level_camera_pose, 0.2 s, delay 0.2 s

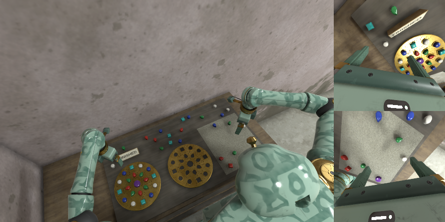R 328 814 509, 0 100 0, 43 0 90, 110. L -325 818 330, 0 100 -1, 94 0 -35, 110. Base. Camera 928, -5 80 60, 100 6 0
R582703377500600500543500590110 L419705332500600499594500465110 B500500500

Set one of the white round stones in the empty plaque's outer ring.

R582709377499600500543500590110 L419709332500600499594500465110
